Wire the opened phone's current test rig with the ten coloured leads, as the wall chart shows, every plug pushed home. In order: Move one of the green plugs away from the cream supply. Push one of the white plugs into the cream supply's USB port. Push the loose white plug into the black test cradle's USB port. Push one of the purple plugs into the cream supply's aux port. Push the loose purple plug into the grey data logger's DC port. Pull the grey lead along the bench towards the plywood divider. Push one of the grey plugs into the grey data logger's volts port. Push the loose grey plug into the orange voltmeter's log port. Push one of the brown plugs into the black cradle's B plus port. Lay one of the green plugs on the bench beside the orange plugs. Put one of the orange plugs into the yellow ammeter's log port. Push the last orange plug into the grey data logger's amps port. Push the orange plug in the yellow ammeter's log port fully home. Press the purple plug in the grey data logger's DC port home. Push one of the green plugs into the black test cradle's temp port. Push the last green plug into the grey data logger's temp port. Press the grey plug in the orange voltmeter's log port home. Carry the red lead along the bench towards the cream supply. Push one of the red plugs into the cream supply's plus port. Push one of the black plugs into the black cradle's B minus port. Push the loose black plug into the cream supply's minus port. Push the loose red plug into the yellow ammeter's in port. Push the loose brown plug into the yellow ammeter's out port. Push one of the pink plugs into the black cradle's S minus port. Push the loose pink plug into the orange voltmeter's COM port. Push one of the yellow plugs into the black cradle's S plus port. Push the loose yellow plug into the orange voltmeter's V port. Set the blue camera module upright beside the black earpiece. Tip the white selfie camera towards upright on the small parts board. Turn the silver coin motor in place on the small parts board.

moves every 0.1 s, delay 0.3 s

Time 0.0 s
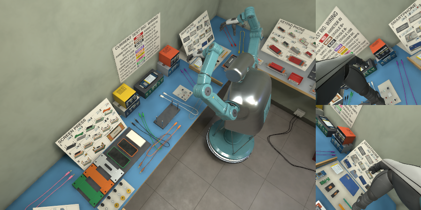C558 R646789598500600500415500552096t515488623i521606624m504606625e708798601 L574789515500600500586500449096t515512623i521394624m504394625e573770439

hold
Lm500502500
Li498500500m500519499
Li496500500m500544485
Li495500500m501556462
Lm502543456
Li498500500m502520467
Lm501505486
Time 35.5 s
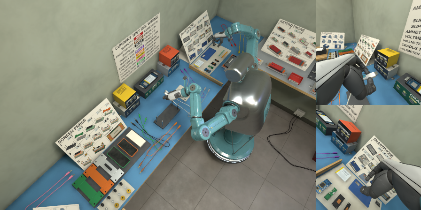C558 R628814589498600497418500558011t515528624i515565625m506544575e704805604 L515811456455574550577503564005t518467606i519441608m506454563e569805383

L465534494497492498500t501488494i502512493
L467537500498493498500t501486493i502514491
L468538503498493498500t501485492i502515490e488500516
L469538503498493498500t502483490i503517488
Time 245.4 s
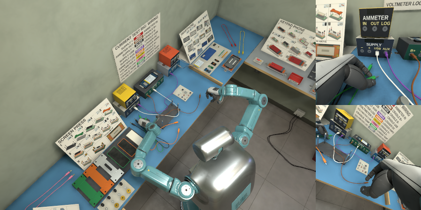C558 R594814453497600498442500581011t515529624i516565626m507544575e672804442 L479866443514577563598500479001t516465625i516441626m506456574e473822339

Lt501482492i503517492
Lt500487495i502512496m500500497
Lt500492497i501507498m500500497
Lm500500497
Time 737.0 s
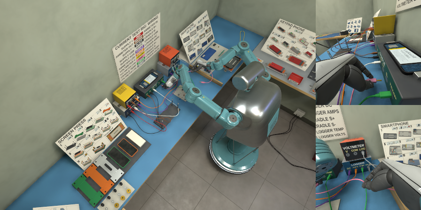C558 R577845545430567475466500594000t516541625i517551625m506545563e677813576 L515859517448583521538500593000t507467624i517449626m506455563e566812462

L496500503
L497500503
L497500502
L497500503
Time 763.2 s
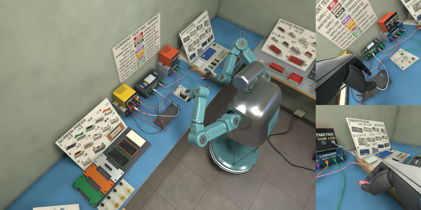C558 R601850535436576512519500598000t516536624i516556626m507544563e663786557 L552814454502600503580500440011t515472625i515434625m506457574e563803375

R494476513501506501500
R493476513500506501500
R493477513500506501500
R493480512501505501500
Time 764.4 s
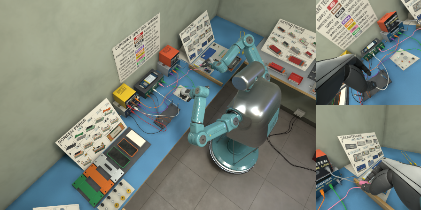C558 R596829547437574523535500594000t516536624i516556626m507544563e669779557 L552814454502600503580500440011t515472625i515434625m506457574e563803375

B504501504
B516504516
B529507529
B534509534
B528507528
hold
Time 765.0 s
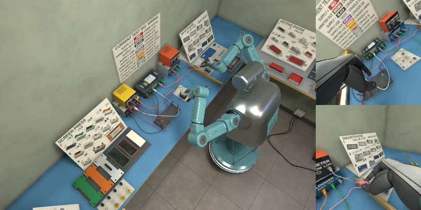C558 R589829546436574522532500595000t516536624i516556626m507544563e658779559 L548813451502600503582500442011t515472625i515434625m506457574e560803372

hold
hold
hold
hold
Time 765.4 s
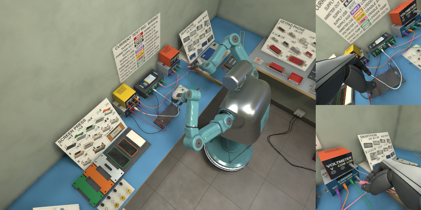C558 R572830543436575517526500597000t516536624i516556626m507544563e645779560 L537814446502600503585500448011t515472625i515434625m506457574e556803369

hold
hold
hold
hold
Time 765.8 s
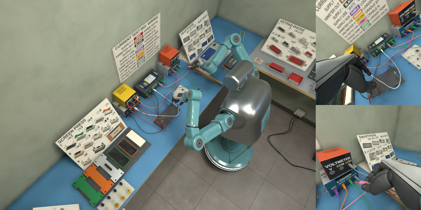C558 R574829543435574518526500597000t516536624i516556626m507544563e646779560 L539814446502600503585500448011t515472625i515434625m506457574e557803369

R496501502500502500500
R491502504500505500500t502510497i502490496m500501500
R484503506500509499500
R480503509500512499500t501509497
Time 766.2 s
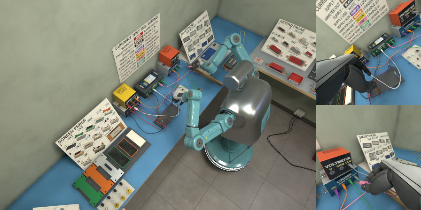C558 R573829544436574518527500596000t516536624i516556626m507544563e645780560 L539814446502600503585500448011t515472625i515434625m506457574e557803369

R477503511499514499500i501491497
R476503511499514499500t501511496i501489496
R478503510500512499500t501513496i502488496
R482503510500510500500t501514495i502486495
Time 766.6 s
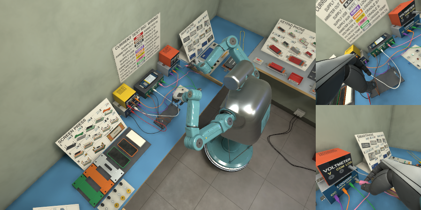C558 R565831548441575528542500591000t516535624i516556625m507545563e637782555 L538814446502600503585500448011t515472625i515434625m506457574e557803369

R483502510500508500500t502516495i503484494
R483502510500507500500t501513496i502486495
R484502509500507500500t502515495i503484494
R486501509500506500500t502517494i503483493
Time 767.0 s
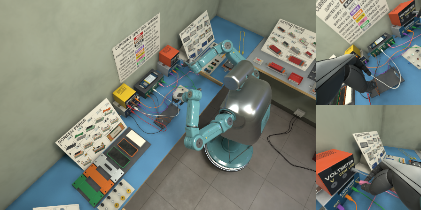C558 R557832553447576536556500583000t516536624i516556625m507545563e629786549 L539814447502600503585500448011t515472625i515434625m506457574e557803369

R490501507501505501500t501518493i503482492
R493501504501503501500t501515495i502485494
R497500502t501513495i502487495
R499500501500500500500t500508498i501492498m500500499
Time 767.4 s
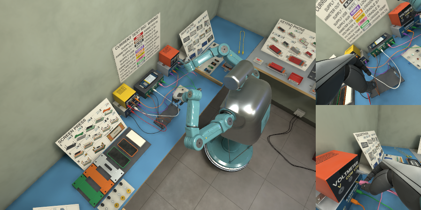C558 R551833557450576541564500577000t516536624i516556625m507545563e624790544 L538814446502600503585500448011t515472625i515434625m506457574e557803369

hold
R500500500i501492497
hold
hold
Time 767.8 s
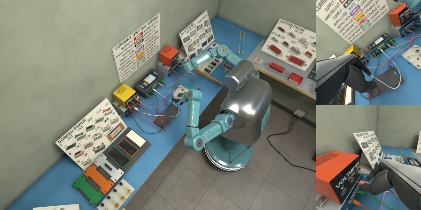C558 R551833557451576542564500576000t516536624i516557626m507545562e623790544 L539814446502600503585500448011t515472625i515434625m506457574e557803369

hold
hold
R501500500
hold
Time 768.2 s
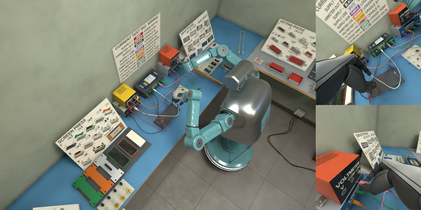C558 R551833557451576542564500577000t516535625i516557625m507545562e623790544 L538814446502600503585500448011t515472625i515434625m506457574e557803369

hold
hold
R498500503501501501500
R496500505502501502500
R496501505e496507502
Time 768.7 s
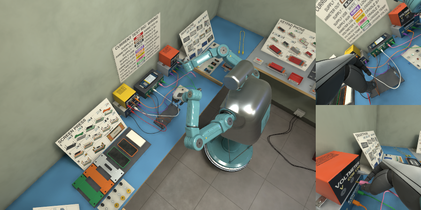C558 R551833557450576542564500576000t516535625i516557625m507545562e624790544 L538814446502600503585500448011t515472625i515434625m506457574e557803369

R496501503e497509504
R497500503e497508502
R496500503e499506502
R497500503e497506501
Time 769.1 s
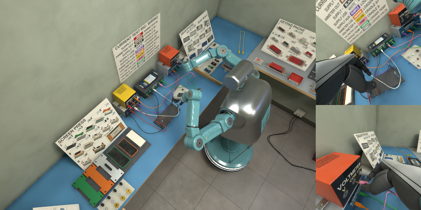C558 R549833559450575543565500576000t516535625i516557625m507545562e623793544 L539814446502600503585500448011t515472625i515434625m506457574e557803369

R497500503t502509497i502491497e498507502
R497501503t503511496i502489496e498503500
Rt503513496i502487496e500502501
Rt503515495i502485495
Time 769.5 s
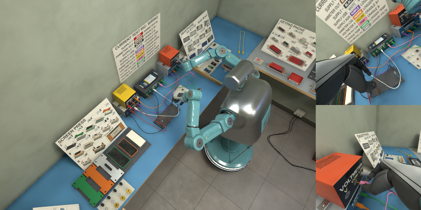C558 R548832560450575543565500576000t515536625i516557625m507545562e622795545 L539813446502600503585500448011t515472625i515434625m506457574e557802369

Rt503516495i503484494
Rt503518493i503482492
hold
R498502499499500499500
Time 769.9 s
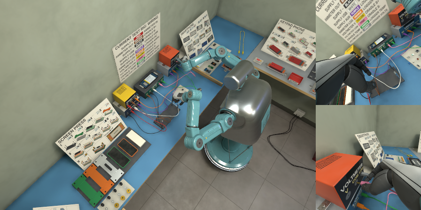C558 R548832560450575543565500576000t516536624i516557626m507545562e622796545 L539813446502600503585500448011t515472625i515434625m506457574e557803369

R497503498498500498500
R496503500e496508499
R495501503t503515495i503485494e498508501
R496501504t503516494i503483493e498507501
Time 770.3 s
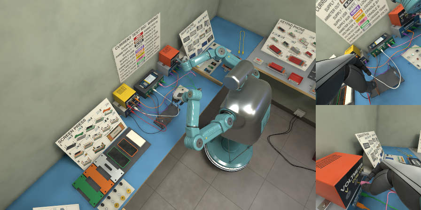C558 R548833560451576542565500576000t516536624i516556625m507545562e621796544 L539814446502600503585500448011t515472625i515434625m506457574e557803369

R495501504t504517494i504482493e499506501
Ri503482493e499505501
Rt501517494
hold
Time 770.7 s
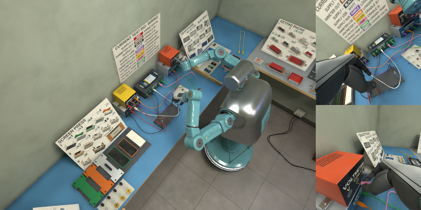C558 R546833560451576542565500576000t516537624i517557625m507545562e620799545 L539814446502600503585500448011t515472625i515434625m506457574e557803369

hold
hold
R500500502
R500499503
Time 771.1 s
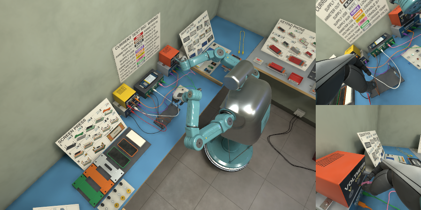C558 R546833560451576542565500576000t514537624i516557625m507545562e620800545 L539814446502600503585500448011t515472625i515434625m506457574e556803369

R499499503
R498499502
R498500502
R497501503
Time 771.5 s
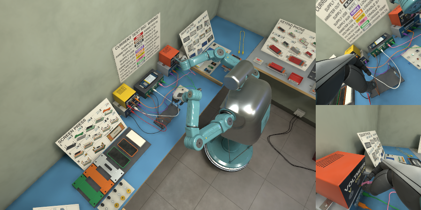C558 R546833561451576542565500576000t513537624i516557625m507545562e620799545 L539814446502600503585500448011t515472625i515434625m506457574e556803369

hold
hold
hold
hold
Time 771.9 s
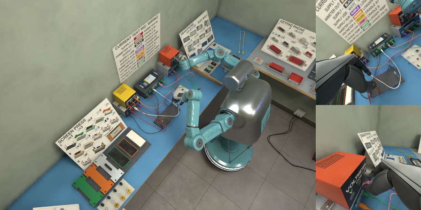C558 R545833562451576542565500576000t512537624i516557625m507545562e620800545 L539814446502600503585500448011t515472625i515434625m506457574e556803369

hold
R498500501t506524490i505475488m500500501
R495500502t506522491i505477489
R494500502t506525490i505475488
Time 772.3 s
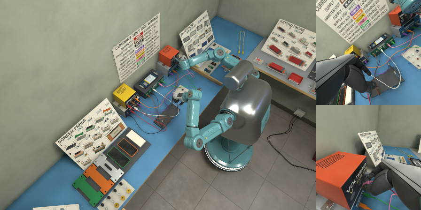C558 R545833562451576542565500576000t512537624i516556625m507545562e620800545 L539814446502600503585500448011t515472625i515434625m506457574e556803369

R494501503t507526489i505474487
hold
hold
hold
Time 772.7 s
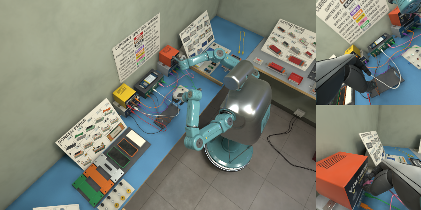C558 R544833562451577542565500576000t509538623i516556625m507545562e619800543 L539814446502600503585500448011t515472625i515434625m506457574e556803369

hold
hold
hold
R503500497
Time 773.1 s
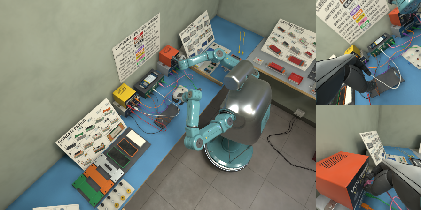C558 R543833563451577542565500576000t507538623i517555625m507545562e618800543 L539814446502600503585500448011t515472625i515434625m506457574e556803369

R508500494
R511500491
R512500489t510519494i503481492e507493506
R512500489t509511497i501488496e506488502
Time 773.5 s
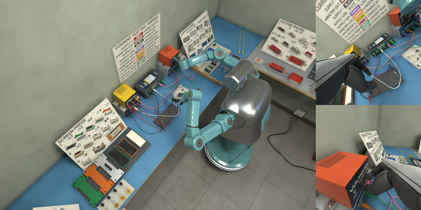C558 R545833561451576542565500576000t507538623i517555625m507545562e619800544 L538814447502600503585500448011t515472625i515434625m506457574e556803369

R513500490e507487502
R512500490t508514496i502486495e505488500
R510500492t506513496i502487495e504489500
R506500495
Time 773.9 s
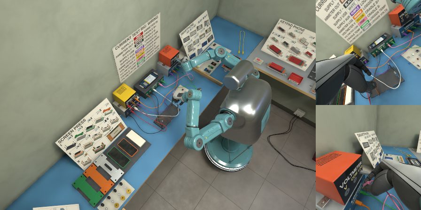C558 R550833557451576542565500576000t510536624i516556626m507545563e622796546 L539814446502600503585500448011t515472625i515434625m506457574e557803369

hold
hold
hold
hold
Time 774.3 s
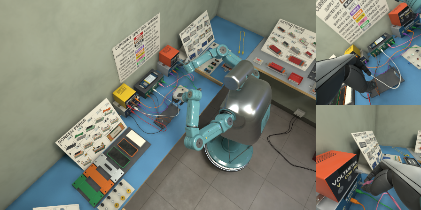C558 R553833555451576542565500576000t511536624i516556626m507545563e623793546 L538814446502600503585500448011t515472625i515434625m506457574e557803369

R501498499t505512497i502488496
R503495498500500501500t505509498i502490497e503492498
R505492496501500502500t504508498i501492497e505485495
R506489494502500502500t504507499i501493498m500500501e507483494
R507488494502500502500t503506498i500494498m500499503e506483493
R507489494502500502500t503506499m500499504e507486496
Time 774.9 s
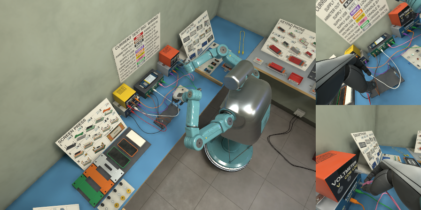C558 R553832554450576542565500576000t512535624i516556626m507545563e624790545 L538814447502600503585500448011t515472625i515434625m506457574e557803369

R506491495i501494498e505491498
R504494497501500501500
R501497499
hold
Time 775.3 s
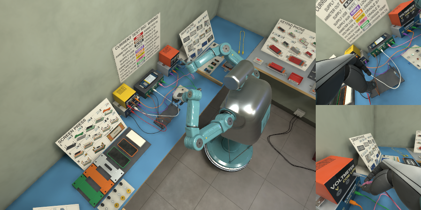C558 R556827552448573545565500576000t513535625i516556626m507544566e627784543 L539814446502600503585500448011t515472625i515434625m506457574e557803369

hold
hold
hold
hold
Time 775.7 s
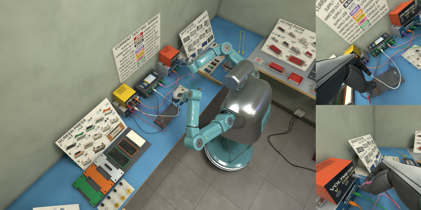C558 R557826551447572545565500576000t513535625i516557626m507544566e627783543 L538814446502600503585500448011t515472625i515434625m506457574e557803369

R500495501500499500500 L499501503501500499500
R498489503500498500500 L498501506503500498500
R496482505500496500500 L496501511506501497500
R495477507500494500500 L494502515508501495500
R494474509500494500500 L493503520510501493500
R492474511499494500500 L492504523512502493500
